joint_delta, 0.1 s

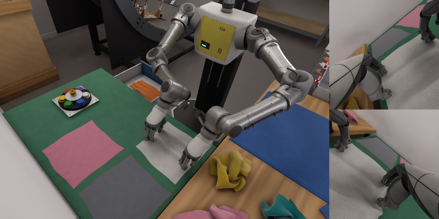R joints 70 5 -58 65 27 -80 67, 761 125 843, 2 0 -100, 100 2 2, 43, tips 14 21 134, 26 81 135, 7 81 135, -11 43 71. L joints 74 63 -79 73 -104 44 -149, 764 322 844, 2 0 -100, -100 5 -2, 47, tips 13 -19 134, 25 -82 135, 7 -82 136, -11 -43 71. Torso joints 629. Base. Camera 1186 495 1593, -55 -43 -71, -66 75 6

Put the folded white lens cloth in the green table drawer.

R500500500500500500500502t500499500i500500500m500500500r500500501 L500500500500500500500499t500499500i500501500m500501500r500500500 B500500500
